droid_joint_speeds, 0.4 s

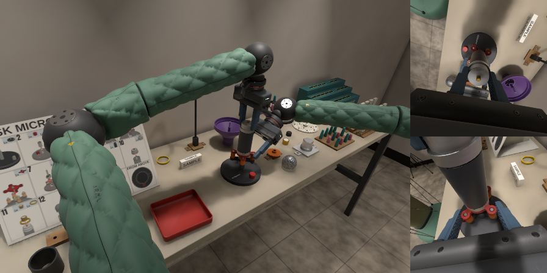R joints 93 52 -96 106 -38 60 108, 714 -111 91, -26 78 -57, 95 32 1, 66. L joints 98 20 -79 99 99 -102 -167, 706 -87 209, 0 0 -100, 93 37 0, 39. Torso joints 463. Camera 104 273 587, 80 -28 -54, -31 -95 4

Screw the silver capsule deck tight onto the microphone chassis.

[0.00, 0.00, 0.00, 0.00, 0.00, 0.00, 0.00, 0.49, 0.02, 0.01, -0.03, 0.00, 0.02, 0.03, 0.10, 0.52, 0.002]
